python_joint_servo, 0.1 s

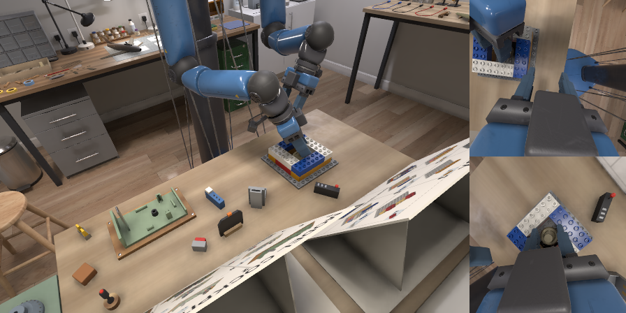R joints 2 -7 110 21 -82 -44, 468 -149 59, 36 34 -87, 69 -73 -1, 36. L joints -31 2 108 28 -100 -66, 362 -76 101, -12 -46 -88, -97 25 0, 50. Torso joints 768. Base. Camera 730 -670 530, -54 52 -66, 74 67 -8
right.servo_j([0.032, -0.126, 1.925, 0.367, -1.430, -0.773])
right.gripper.move(0.036)
left.servo_j([-0.547, 0.037, 1.890, 0.485, -1.749, -1.150])
left.gripper.move(0.050)
torso.move(0.768)
base.move(0.000, 0.000, 0.000)

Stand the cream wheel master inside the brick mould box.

right.servo_j([0.029, -0.121, 1.989, 0.358, -1.493, -0.747])
right.gripper.move(0.050)
